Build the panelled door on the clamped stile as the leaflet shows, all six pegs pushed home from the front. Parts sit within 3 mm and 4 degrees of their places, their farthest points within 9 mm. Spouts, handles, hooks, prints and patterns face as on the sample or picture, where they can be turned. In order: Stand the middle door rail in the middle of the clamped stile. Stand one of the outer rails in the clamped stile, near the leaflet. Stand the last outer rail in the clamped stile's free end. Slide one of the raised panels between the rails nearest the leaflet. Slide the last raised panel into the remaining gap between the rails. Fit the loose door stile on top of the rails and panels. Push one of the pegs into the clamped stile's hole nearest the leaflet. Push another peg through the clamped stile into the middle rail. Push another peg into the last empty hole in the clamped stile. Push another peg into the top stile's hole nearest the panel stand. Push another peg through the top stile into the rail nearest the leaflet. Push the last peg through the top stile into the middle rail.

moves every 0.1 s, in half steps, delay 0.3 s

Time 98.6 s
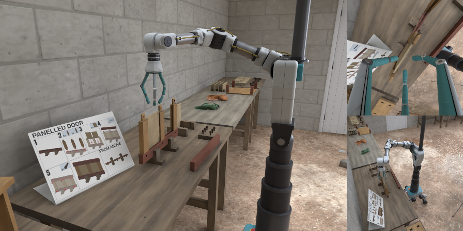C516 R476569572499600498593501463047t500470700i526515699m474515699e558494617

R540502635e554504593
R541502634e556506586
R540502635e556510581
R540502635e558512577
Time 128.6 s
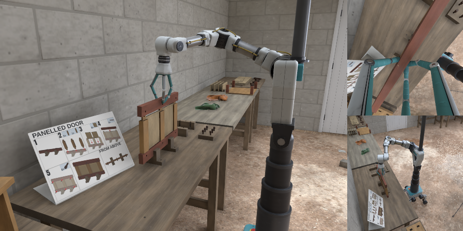C516 R484575588494600503592507461015t500477699i502508694m494508696e567494636

R503494503
R504492505
R505494506
R505500506500502500500
R505508506
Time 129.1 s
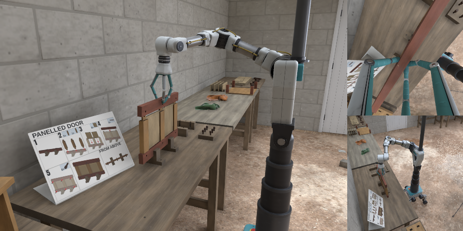C516 R484575589494600503592507461015t500477699i502508695m494508696e567494636

R504514505
R504520505
hold
hold
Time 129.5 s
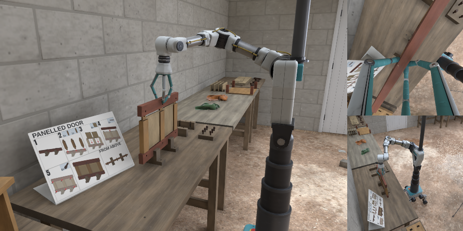C516 R485575589494600502592507461015t500477699i502508694m494508696e567494636

hold
hold
hold
R503516503t500531489i485484491m517477489e495504494
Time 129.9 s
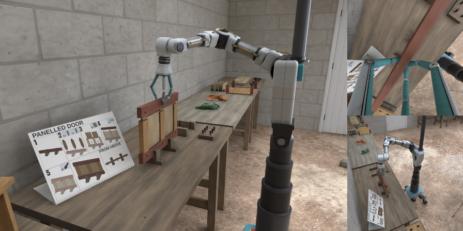C516 R484576588493600502592507461015t500477699i502508694m493507696e567495637

R499520496502500499500t500540484i476479484m527472482e490506488
R496526493t500541483i474478483m528471481e485512486
R495530491m528471481e487514488
R496536493500500497500m528471481
R498538491
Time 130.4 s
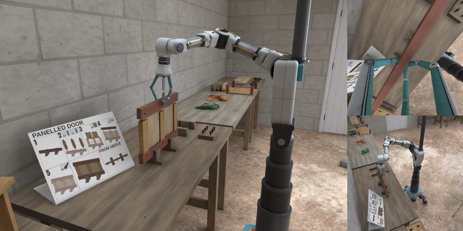C516 R484576588493600502592507462014t500477699i501508694m494507695e567495636

R499536493
R502538493
Rt500540484m532477480
R500534494
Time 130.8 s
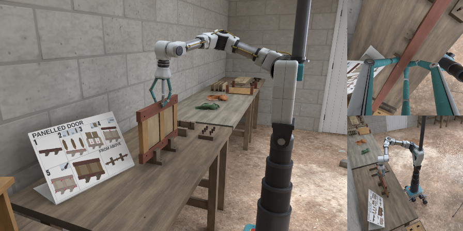C516 R483580587493600502592507462014t500477698i501508694m495507695e565497635

hold
Rm530478482
hold
hold
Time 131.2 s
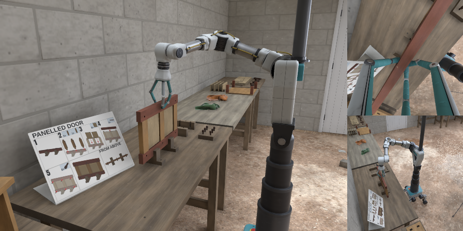C516 R483582587493600502592507462012t500479698i502507693m496507694e564498634

R502514496
R503508497t500537485i474479484
R505504496t500527491i485486492m518485491
R506498498501500502500t500505498i508499502m495498501
Rt500490501i524508506m478508505
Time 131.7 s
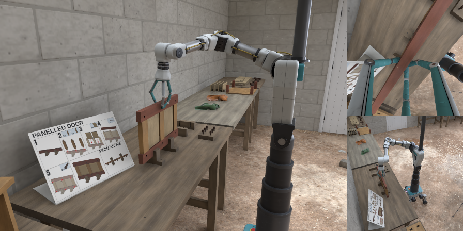C516 R483582587494600502592507462012t500479698i502507693m496507694e564498634

Rt500488501i524509505m475509505
Rt500488501i520508503m477509504
R503496497500500500500t500496501i507503501m492504501
Ri501500500m499501500
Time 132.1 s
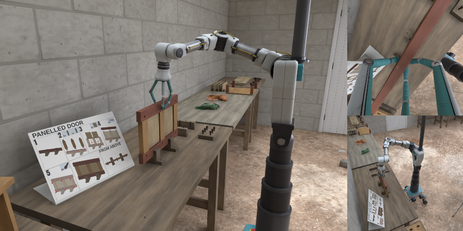C516 R484582587493600502592507462033t500473698i518511698m483511697e565498635

Rt500502500
R500492497i499500500
R500482497500500497500
R500468497499500496500
R500452497498502494500e498484486
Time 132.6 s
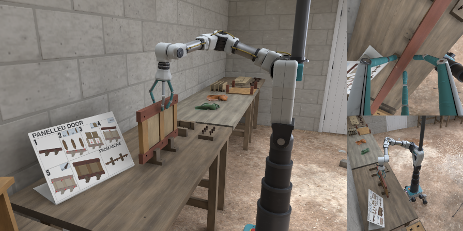C516 R484582587493600502592507462054t500466700i529516699m471517699e565498635

R500440497498502494500e501476483
R500434497498502491500
R502442496t500505500i495497500m504498500
R500454497498500494500t500511500i490494500m509495500
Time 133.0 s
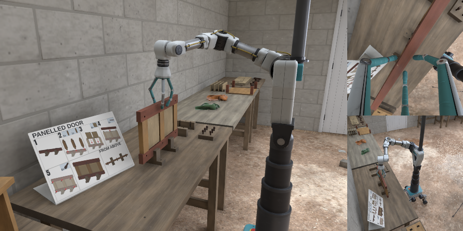C516 R484578587495600502592505462054t500467699i529517699m471517699e565497634

R500470497499500496500t500512500i490494500m510494500
R500482497t500505500i496497500m508495500
Rt500503500i497498500m504498500
R502496496t500503499i495497499m503498499
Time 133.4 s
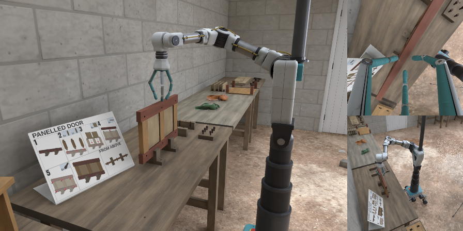C516 R484569587499600500592501461043t500473699i524514699m475515699e565493632

Rt500511497i486492496m511494496
Rt500502499i497499499m503498499
Rt500497502i504503502m497502502 B499500499
B492501495
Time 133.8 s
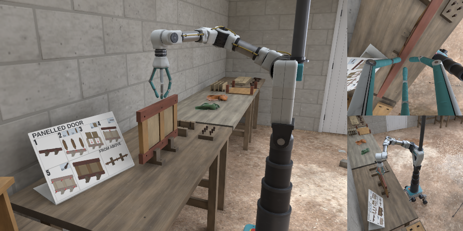C516 R484567587500600500592500461024t500481699i515508699m484509699e565493631

Rt500498501i504502501 B478504487
B463507477
B451509470
B445510466
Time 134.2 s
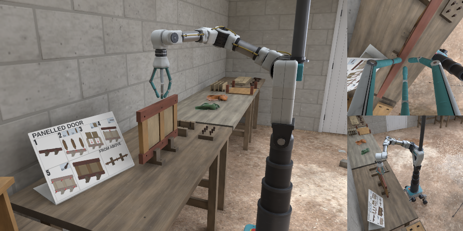C516 R485567587500600500592500460024t500481700i515509700m484509699e566493630

B444510466
B449509469
B458507474
B472505482
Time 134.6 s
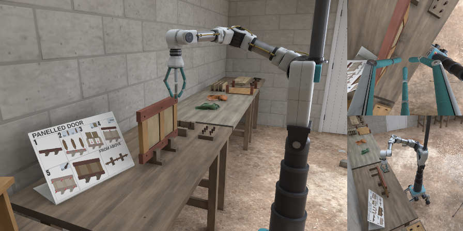C516 R509566587500600500587500452026t500481699i517510699m483510700e597493621

B487502492
hold
hold
hold
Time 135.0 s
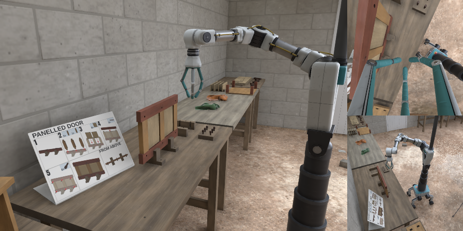C516 R526566585500600500584500446026t500481699i517510699m483510700e612493615

hold
hold
hold
hold
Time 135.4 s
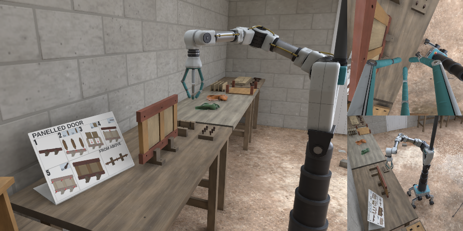C516 R525567586500600500584500446026t500481699i517510699m483510700e612493615

hold
hold
R502506496e490550516
R500522497e484604530
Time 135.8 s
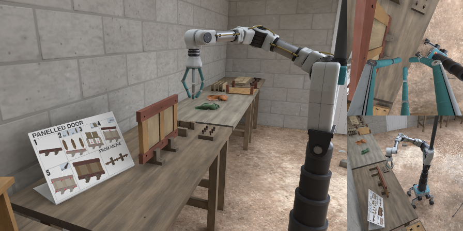C516 R525567586500600500584500446026t500481699i517510699m483510700e612493615

R500544497e476654537
R498562501e474670531
R500572500e473672521
R502566499e474652512
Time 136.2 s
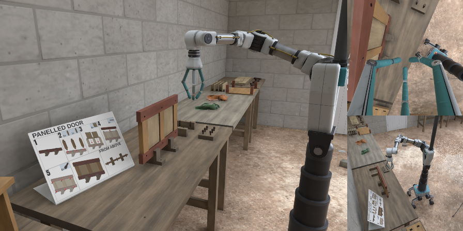C516 R525570585500600500584500446026t500481699i517510699m483510700e610505619

R500562497e477638507
R500556497e477626501
R502546496e477616498
Re478590493
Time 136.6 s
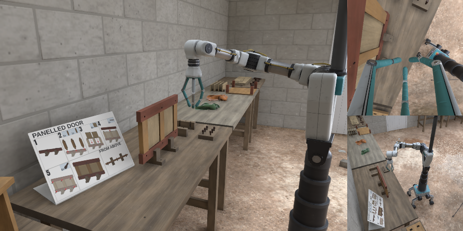C516 R525580586500600500584500446026t500481699i517510699m483510700e607525622

hold
hold
hold
hold
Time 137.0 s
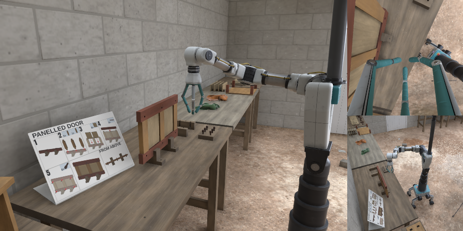C516 R525587586500600500584500446026t500481699i517510699m483510700e604544622

hold
R505506509
R510512521500498500500e521488524
R515522542500496500500e534476539
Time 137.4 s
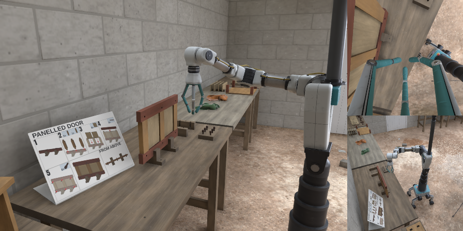C516 R525587586500600500584500446026t500481699i517510699m483510700e603547622

R521530558e550462552
R527540577500494500500e562458560
R533548593500494500500e566466562
R536554606500492500500e566494562
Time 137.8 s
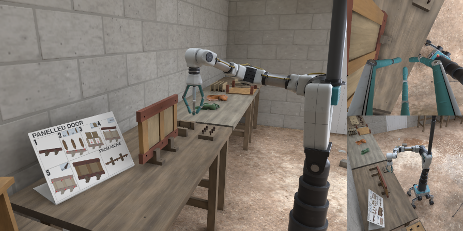C516 R527590591500600500585500447026t500481699i517510699m483510700e608544627

R538558612500492500500e564518559
R537560613500492500500e563534554
R537560613500492500500e557538548
R538560612500492500500e556538544
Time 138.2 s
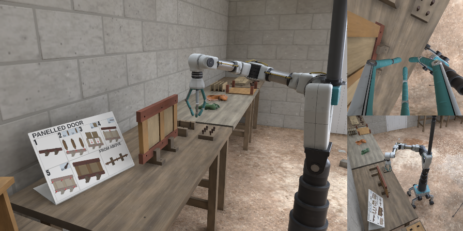C516 R532597605500600500587500450026t500481699i517510699m483510700e616540634

R540560614500492500500e559536541
R540560614500492500500e555534537
R538560615501492502500e551532532
R537560611503492500500
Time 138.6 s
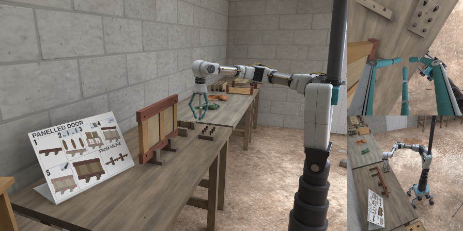C516 R538608624500600500589500454026t500481699i517510699m483510700e626545642

R533556603503492500500
R528558581
R520558560500496500500
R513552534
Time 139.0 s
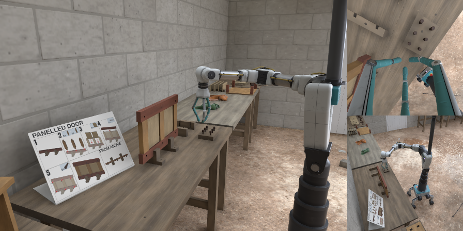C516 R544618643500600500591500458026t500481699i517510699m483510700e635550648

R509540516
R503522503
R502510499
hold
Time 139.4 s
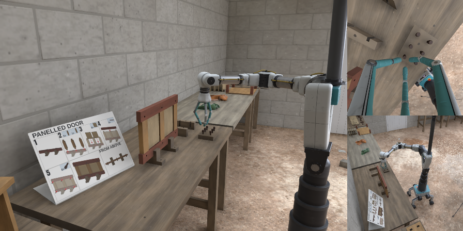C516 R547627653500600499592499460026t500481699i517510699m483510700e639555650

hold
hold
hold
hold
R499506496501498502500
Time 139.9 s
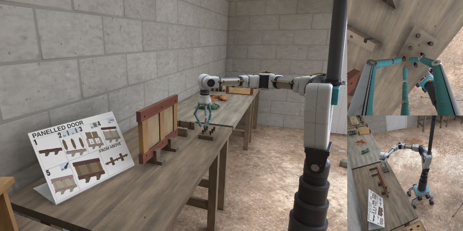C516 R547630653500600500592500460026t500481699i517510699m483510700e640557650

R497516497
R497528497
R497532497502500499500
R499532496
R499526496
hold
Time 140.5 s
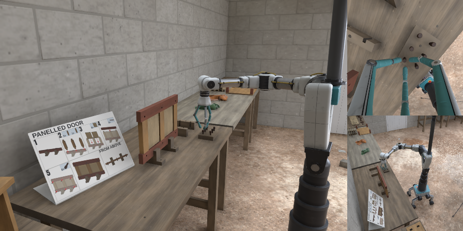C516 R547633653500600500592500461026t500481699i517510699m483510700e640558650

hold
R502500499
Rt500503500i498499500m503498500
Rt500505500i496498500m505497500
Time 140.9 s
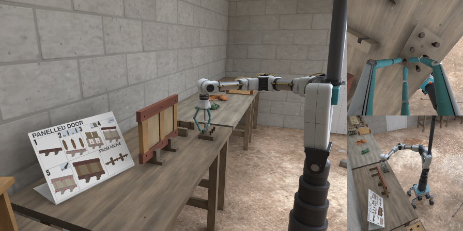C516 R547637653500600501592500461026t500481699i517510699m483510700e639560649

Rt500505500i496498500
Rt500505500i496498500m505497500
Rt500504500i496498500
Rt500503499i496498499m504497498
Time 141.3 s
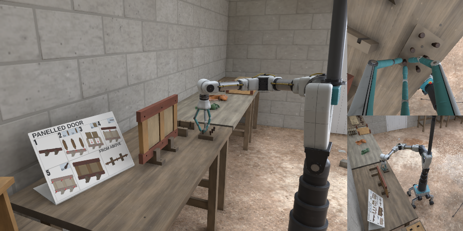C516 R547637653500600501592500461017t500486699i513508699m487507700e639561650

Rt500512495i485491494m515491493
Rt500516493i481488491m521488490
Rm519489492
Rt500515494i480488491m520489491
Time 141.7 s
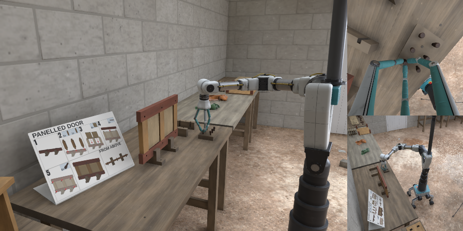C516 R547637653500600501592500461011t500489699i510506699m490506699e639561650

Rt500516494i479487490m522488490
Rt500517493i477486489m523487489
Rt500518493
Ri476485488m524486489
Rm525486488
Rt500519493i475484488
Ri475484487
Rt500519492m526485487
hold
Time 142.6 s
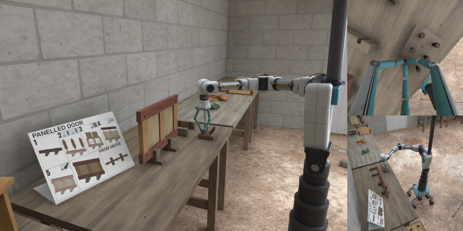C516 R547637653500600501592500461008t500490698i509506699m492505698e639561649

Rt500520492i474483486
Rt500521491i472483485m528484486
Rt500522491i471482484m529483485
hold
Ri471481484
R500490497
R500476497e501484502
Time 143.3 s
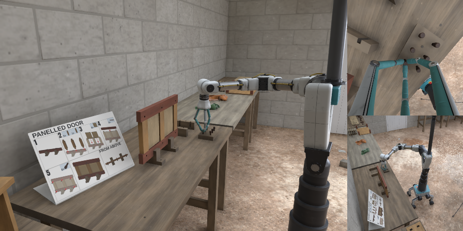C516 R547637653500600501592500461007t500491698i509506698m492505698e639561650

R500456494501500502500
R498436489501500504500
R493434467503500510500
R482446433509498519500
R475464403513500531500
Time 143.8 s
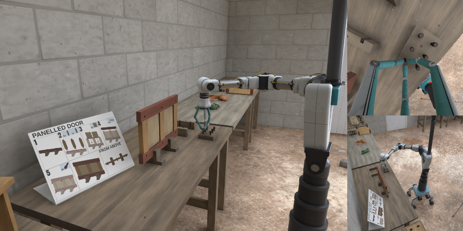C516 R547633653500600501592500461007t500491698i509506698m492505698e639559650

R468476380517500538500
R465484367518500542500
R462488361517500544500e502522499
R460490358518500545500
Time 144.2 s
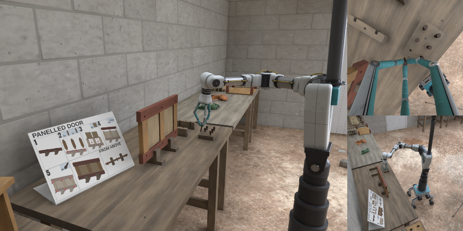C516 R543625644488599506591513461007t500491698i509506698m492505698e642556651

R458492359516498547500
R458496359516498547500
R455498362516498547500
R452502362518500545500
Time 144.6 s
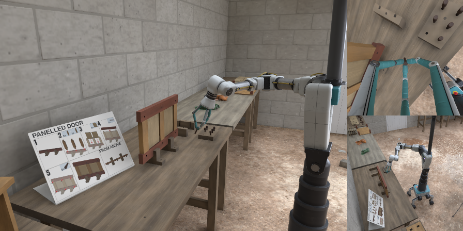C516 R535623623465592517585539464007t500491698i509506698m492505698e642559651

R448504363518500545500
R443508367519500547500
R442512368518498548500
R439518371518498548500
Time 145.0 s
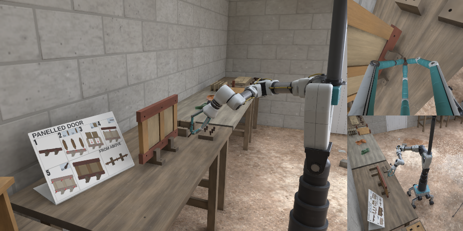C516 R525622602443578526572562470007t500491698i509506698m492505698e634567646

R434520372518498548500
R433524373519500547500
R430526376519500547500e426560384
R428528377519500547500e431554377
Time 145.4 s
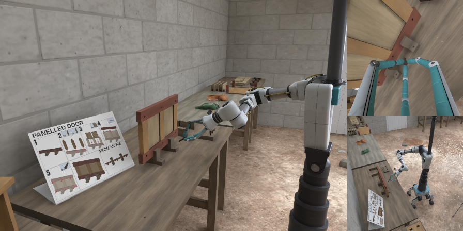C516 R514624582426559532554581477007t500491698i509506698m492505698e621578634

R428530380519498547500
R427532381518498545500
R428532383518498542500
R431528396515498539500
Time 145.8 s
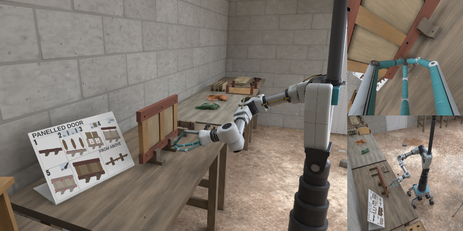C516 R501627563414534538531594487007t500491698i509506698m492505698e608588616

R436522413513498534500i471480483m529484485
R443516440511500525500
R453510464
R467506483
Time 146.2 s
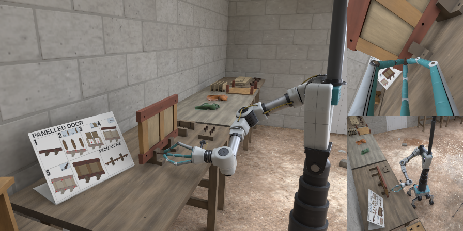C516 R489631545409509540509600496007t500491698i509506698m492505698e600597593

hold
R493500498500498500500i470480483m530484484
hold
hold
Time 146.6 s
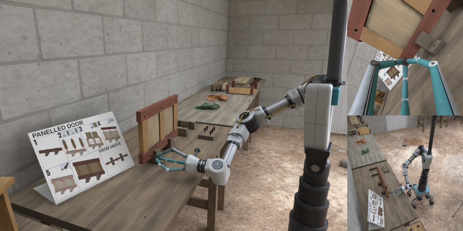C516 R481632539408500540500600500007t500491698i509506698m492505698e597600578

hold
hold
hold
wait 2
R501500502
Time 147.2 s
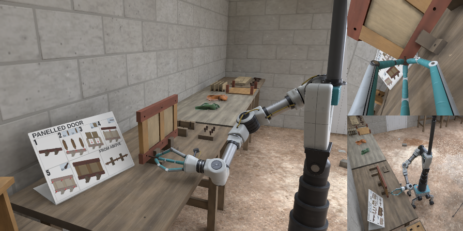C516 R481632539408500539500600500007t500491698i509506698m492505698e597600578

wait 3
R499498498499502498500
R494496500498504494500
R492494499496506493500
R489494499i469479482m530483484
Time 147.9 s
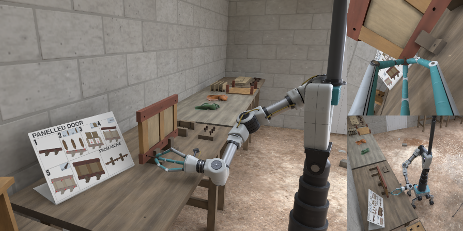C516 R481632539408500540500600500007t500491698i509506698m492505698e597600578

R489496502
R485498505
R485498507
R485496507
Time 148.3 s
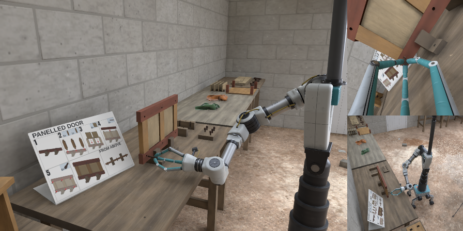C516 R479632539409504542503600498007t500490698i509506698m492505698e597600577

R484496509
R481498511
R476498515500502500500
R475498517
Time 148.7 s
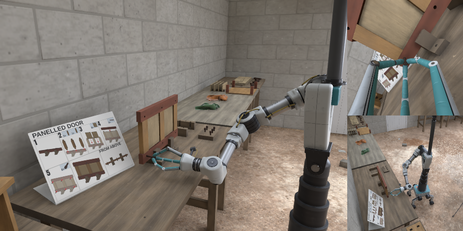C516 R477632540409504542503600498007t500490698i509506698m492505698e596599576

R479498515
hold
hold
hold
